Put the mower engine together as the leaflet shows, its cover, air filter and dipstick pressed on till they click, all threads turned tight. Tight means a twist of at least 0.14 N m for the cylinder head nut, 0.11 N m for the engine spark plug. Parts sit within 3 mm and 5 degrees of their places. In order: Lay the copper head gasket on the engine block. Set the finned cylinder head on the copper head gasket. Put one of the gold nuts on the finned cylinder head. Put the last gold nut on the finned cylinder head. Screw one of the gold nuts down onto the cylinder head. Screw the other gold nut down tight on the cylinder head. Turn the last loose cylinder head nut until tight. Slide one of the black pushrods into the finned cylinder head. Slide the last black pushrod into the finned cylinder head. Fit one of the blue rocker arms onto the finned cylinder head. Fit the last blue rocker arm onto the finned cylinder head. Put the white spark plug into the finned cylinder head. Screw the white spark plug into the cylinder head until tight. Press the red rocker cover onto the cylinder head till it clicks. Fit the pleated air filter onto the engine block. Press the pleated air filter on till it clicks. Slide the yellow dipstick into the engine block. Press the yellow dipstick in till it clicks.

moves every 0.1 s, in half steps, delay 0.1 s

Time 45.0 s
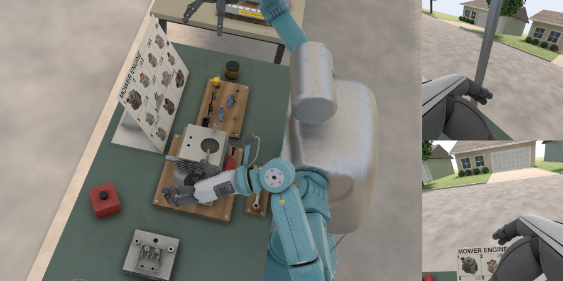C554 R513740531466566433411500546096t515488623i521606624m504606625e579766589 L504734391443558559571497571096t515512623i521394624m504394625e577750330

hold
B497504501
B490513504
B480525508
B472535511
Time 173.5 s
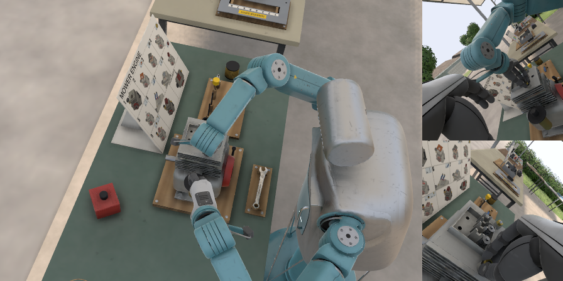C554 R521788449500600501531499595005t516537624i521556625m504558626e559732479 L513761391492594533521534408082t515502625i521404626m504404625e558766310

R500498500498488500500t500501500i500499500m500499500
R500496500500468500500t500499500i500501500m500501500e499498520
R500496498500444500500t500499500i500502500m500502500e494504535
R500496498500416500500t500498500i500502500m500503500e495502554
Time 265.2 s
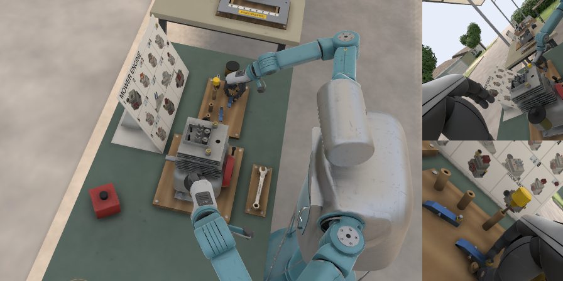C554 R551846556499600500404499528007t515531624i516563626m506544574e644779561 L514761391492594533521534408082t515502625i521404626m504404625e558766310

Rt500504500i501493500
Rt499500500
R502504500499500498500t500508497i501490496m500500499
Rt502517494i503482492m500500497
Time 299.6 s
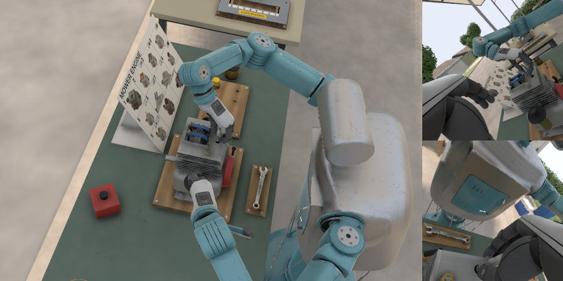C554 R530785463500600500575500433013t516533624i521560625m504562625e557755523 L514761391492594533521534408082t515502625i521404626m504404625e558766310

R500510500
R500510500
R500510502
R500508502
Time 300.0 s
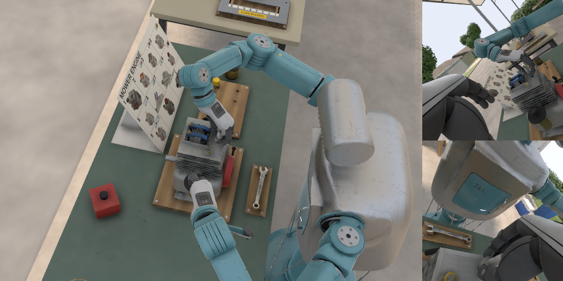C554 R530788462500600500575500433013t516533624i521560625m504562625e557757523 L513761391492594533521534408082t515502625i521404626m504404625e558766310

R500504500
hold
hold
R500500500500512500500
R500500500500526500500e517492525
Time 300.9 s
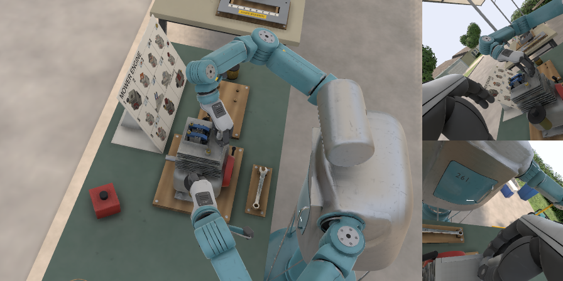C554 R530789462499600500551501414013t516533624i521560625m504562625e562756531 L514761391492594533521534409082t515502625i521404626m504404625e558766310

R500502498498610501500
R500500498498612501500e565456546 Le500498500
R499500498498606500500e558436524
R499502498498598500500
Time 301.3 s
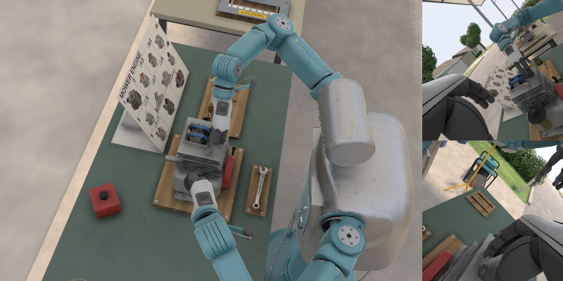C554 R531789462499600501474501403013t516533624i521560625m504562625e575750543 L514761391492594533521534408082t515502625i521404626m504404625e558766310

R499502498500594500500
R499500498500594500500
R496502499500596500500e503430453
R496502499500602502500
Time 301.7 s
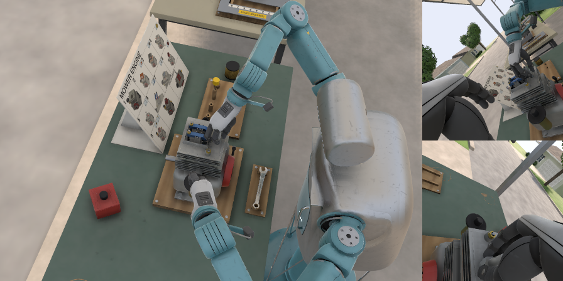C554 R530789461500600501417501444013t516533624i521560625m504562625e581736541 L514761391492594533521534408082t515502625i521404626m504404625e558766310

R495502503500612500500
R492504506499616498500i500497499e473440395
R495504505499616498500m500491496e474448385
R497502503500614500500
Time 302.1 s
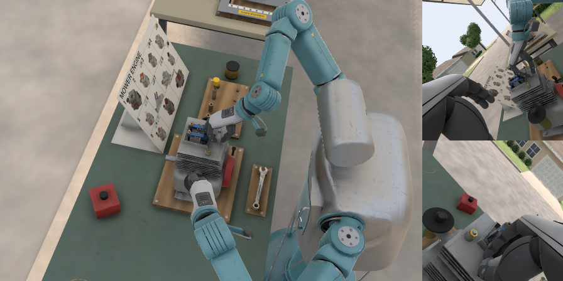C554 R529788460500600500402500519011t517533624i521558624m504562625e578722523 L513761391492594533521534408082t515502625i521404626m504404625e558766310

R498504510500616498500i499498500m499494498e454504409
R501508515499618496500t500505498i500498499m498493496e448526426
R504506509499616496500i500497499m499490496e467514424
R507504506501614496500t496507498m500494498e476510427
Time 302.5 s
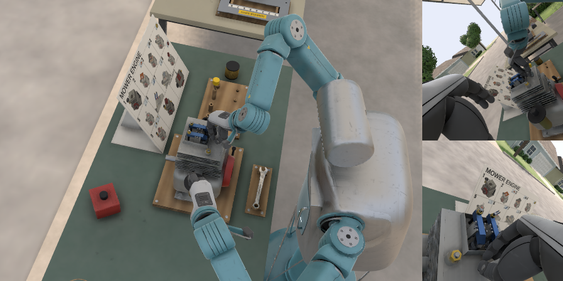C554 R528788461499600500449500586005t520539623i521555624m505562625e569720503 L513761391492594533521534408082t515502625i521404626m504404625e558766310

R508502502500608498500e478516444
R508504500499590498500m500495498e480520464
R509504498499564498500m500494498
R507504496499534498500
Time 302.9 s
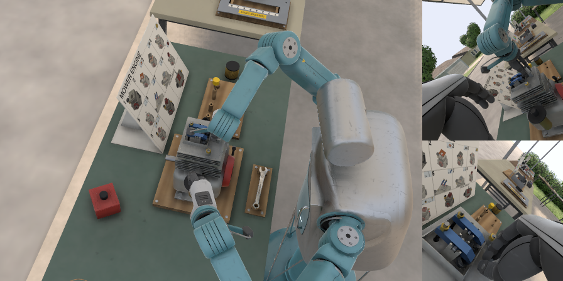C554 R528788462499600501523500597004t521539623i521554623m505562626e565723491 L513761391492594533521534408082t515502625i521404626m504404625e558766310

hold
hold
hold
Rt496504499i500499500m500495498
R508504494499496498500t495497500i500504501m500498499
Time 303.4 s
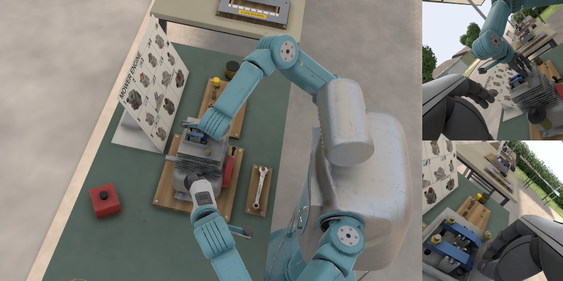C554 R528788463499600501538499593004t521540623i521554623m504562626e564724490 L513761391492594533521534408082t515502625i521404626m504404625e558766310

R508504494499494498500t495491502i500509502m500502500
R506502493497488497500t494490502i500510502m500503500
R506498493497478497500t493490501
R505494495499458498500t494493500
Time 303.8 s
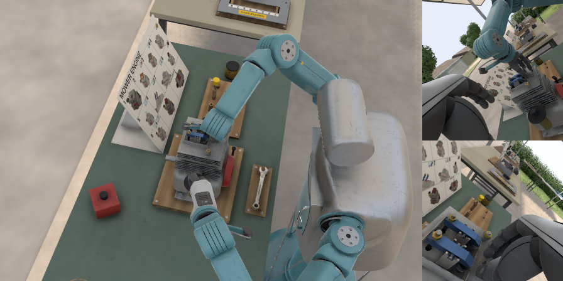C554 R528789462499600501532499595018t517531625i521563625m504565626e564723490 L513761391492594533521534408082t515502625i521404626m504404625e558766310

R503490497499438498500t498498500
R503486497499416498500t501501500e526476537
R503482497500400500500e532476555
R502484499500392500500e532484573
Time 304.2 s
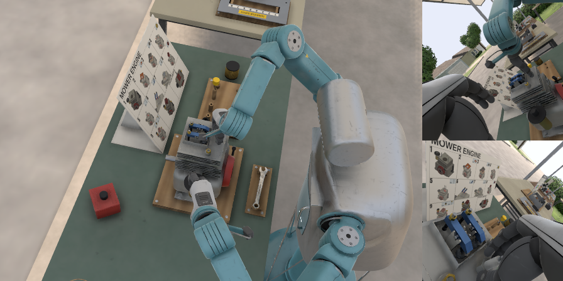C554 R529786461500600500480500598022t514528624i521565626m504565626e568720495 L513761391492594533521534409082t515502625i521404626m504404625e558766310

R502490499500390500500e529498587
R502496499500390498500e526512597
R502498500500390498500
R502500500500392500500
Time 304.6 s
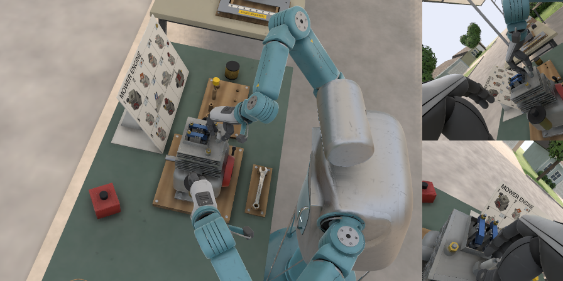C554 R529784461500600501414500551021t515528624i521565626m504565626e574719513 L514761391492594533521534409082t515502625i521404626m504404625e558766310

R503502503500392500500e527554605
R503502503500390498500
R502500500500390498500
R500502502500396498500
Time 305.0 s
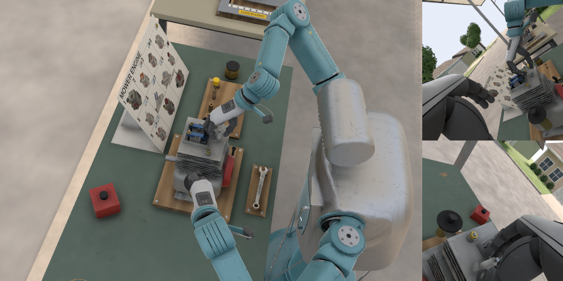C554 R530784461500600501404500472021t515528624i521565626m504565626e579730535 L514760391492594533521534409082t515502625i521404626m504404625e558766310

R497500503499400498500
R499500504498400500500
R500500502500398500500
R500502502502396500500
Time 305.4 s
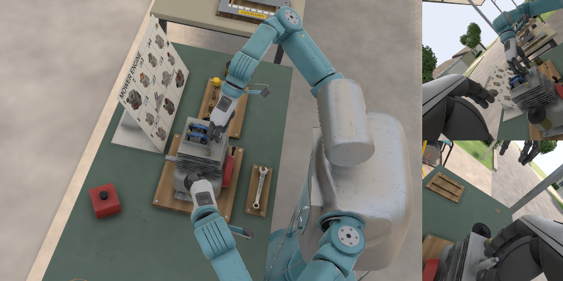C554 R530784462500600500450500414021t515528624i521565626m504565626e578746544 L514761391492594533521534408082t515502625i521404626m504404625e558766310

R498502500500392500500
R498502501500390500500e439530446
R500500502500390500500
R500500500502388500500e441508420
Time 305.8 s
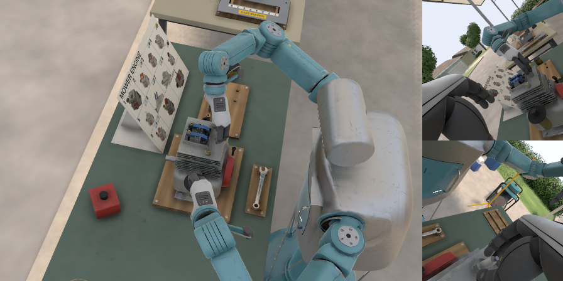C554 R530784462500600500527500404021t515528624i521565626m504565626e567755537 L513761391492594533521534408082t515502625i521404626m504404625e558766310

R498502500502388500500
R498500500502402500500
R498500500502422500500e471492431
R500500500501452502500
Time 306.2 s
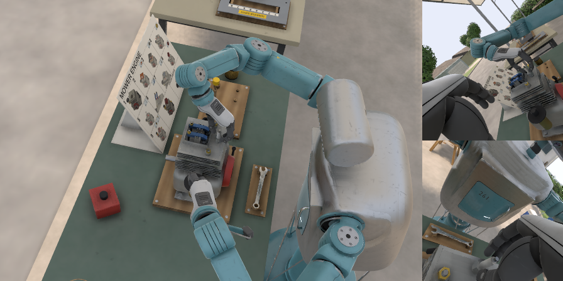C554 R529784462501600499586499449021t515528624i521565626m504565626e555757519 L513761391492594533521534408082t515502625i521404626m504404625e558766310

R500500500501480502500
hold
R500500500502500500500
R500500500
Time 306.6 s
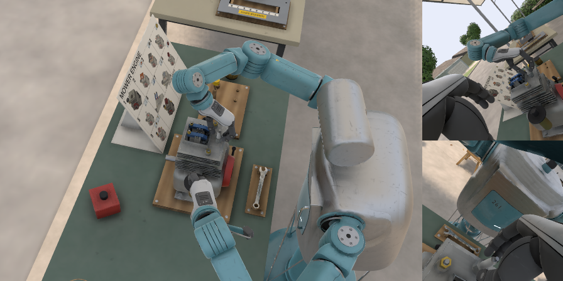C554 R529784462500600500593500463021t515528624i521565626m504565626e553756514 L513761391492594533521534408082t515502625i521404626m504404625e558766310

R500500500
Rt500503500i500496500m500496500
Rt500505500i500494500m500494500
R500500500500502500500i500494500m500494500
Rt500504500i500494499m500494499
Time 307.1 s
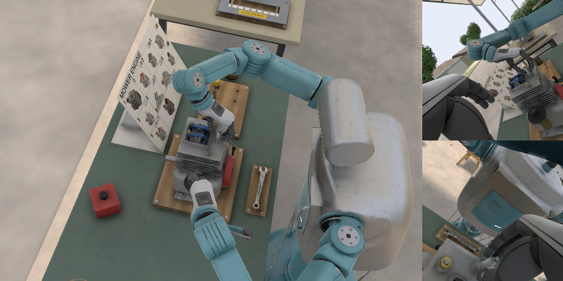C554 R529784462500600500593500463016t515531624i521562626m504562626e553756514 L514761391492594533521534408082t515502625i521404626m504404625e558766310

R500500500500504500500t500504500i500494499m500494499
R500500500500510500500t500504500i500499500m500495500
R500500500500520500500t500504500m500495500
R500500502500538500500t500502499i500498499m500500499
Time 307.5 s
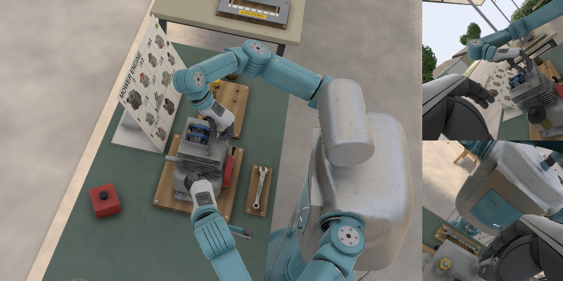C554 R529784462500600500591500459006t515535624i521557626m504556626e553756515 L514761391492594533521534408082t515502625i521404626m504404625e558766310

R500500502500558500500t501505498i499494498m500499498
R500500500500582500500t501508497i499492497m500498498e537500570
R500500500500600502500t501509497m500496498
R500500500500608502500t501509497e562486585
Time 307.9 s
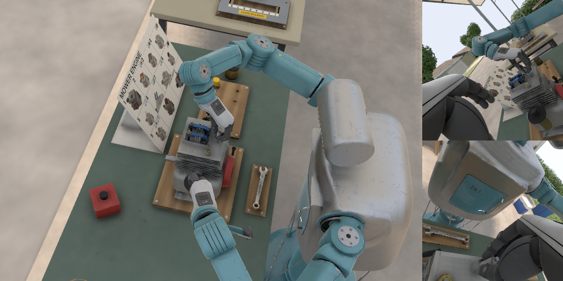C554 R530784462500600501566501425004t515537624i521556625m504556625e558756525 L514761391492594533521534409082t515502625i521404626m504404625e558766310

R500500498498610501500t502509497i499493497m500496498
R500500498498612501500
R498498500498610500500e561460545 Le500498500
R499498498498604500500i500493498
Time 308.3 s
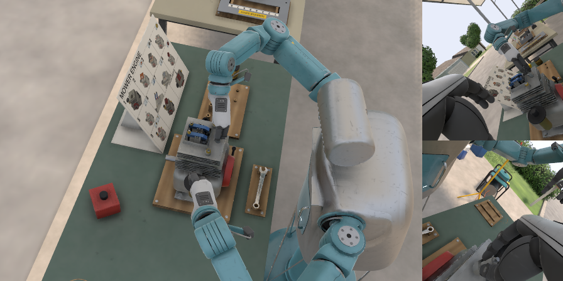C554 R530784462500600501491501400003t514537624i521556625m504555625e571753541 L514761391492594533521534408082t515502625i521404626m504404625e558766310

R499498498498602501500e546434507
R498498500498600501500
R499500498500600500500
R499500498500604500500e498428446
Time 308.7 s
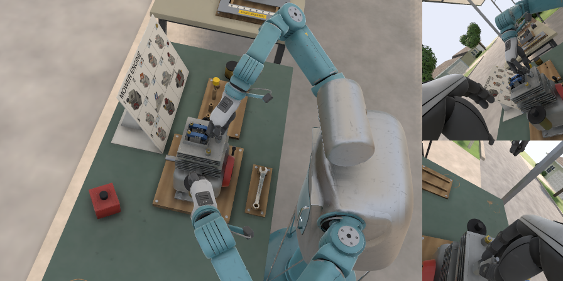C554 R530784462500600501424500435003t514537624i522555625m504555624e581740543 L514760391492594533521534408082t515502625i521404626m504404625e558766310

R499498498500608502500
R496500499500610502500e482428410
R496500499498610501500
R496498499498612500500e476450392
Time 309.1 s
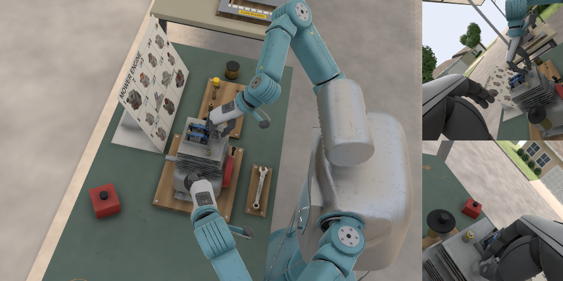C554 R530784461500600501400500508003t514537624i522555625m504554624e579724528 L514761391492594533521534408082t515502625i521404626m504404625e558766310

R496500499500612500500
R498500500500610500500
R498500501500610500500
R498500501500610500500t504511497
